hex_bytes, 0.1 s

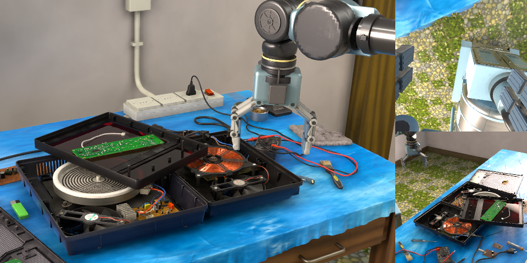R 161 507 1165, 0 100 0, 100 0 -7, 120. Camera 772, 1 38 92, 100 -4 0

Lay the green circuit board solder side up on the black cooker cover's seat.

8BE70E83B7F681787C005
